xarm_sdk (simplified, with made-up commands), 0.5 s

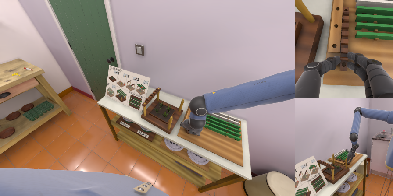R 620 -49 37, 40 -2 -91, -4 -100 1, 16, tips 0 -20 176, 15 18 178, -15 20 177. Base. Camera 130 33 746, 63 33 -70, 46 -89 0
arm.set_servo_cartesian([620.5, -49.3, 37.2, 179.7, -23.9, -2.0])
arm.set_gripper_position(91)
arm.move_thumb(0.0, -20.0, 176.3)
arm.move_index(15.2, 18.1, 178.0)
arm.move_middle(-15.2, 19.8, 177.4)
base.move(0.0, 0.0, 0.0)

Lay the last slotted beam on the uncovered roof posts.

arm.set_servo_cartesian([554.5, -54.2, 38.1, 179.3, -24.1, -1.2])
arm.set_gripper_position(8)
arm.move_thumb(0.0, -12.9, 174.2)
arm.move_index(15.2, 11.1, 176.1)
arm.move_middle(-15.2, 13.8, 176.4)
